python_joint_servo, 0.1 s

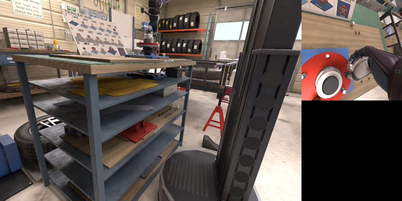R joints 78 48 -118 99 59 -63 126, 443 -228 984, -19 32 -93, 46 -80 -38, 31, tips 13 17 104, 20 61 105, 5 61 105, -8 34 55, -18 33 50. Torso joints 893. Base. Camera 131 707 891, 28 -91 -30, -95 -31 5
arm.servo_j([1.354, 0.839, -2.064, 1.728, 1.022, -1.105, 2.201])
arm.gripper.move(0.031)
arm.move_thumb(0.013, 0.017, 0.104)
arm.move_index(0.020, 0.061, 0.105)
arm.move_middle(0.005, 0.061, 0.105)
arm.move_ring(-0.008, 0.034, 0.055)
arm.move_little(-0.018, 0.033, 0.050)
torso.move(0.893)
base.move(0.000, 0.000, 0.000)

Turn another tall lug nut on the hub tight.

arm.servo_j([1.406, 0.854, -2.149, 1.736, 0.970, -0.926, 1.726])
arm.move_thumb(0.012, 0.017, 0.104)
arm.move_little(-0.018, 0.033, 0.049)
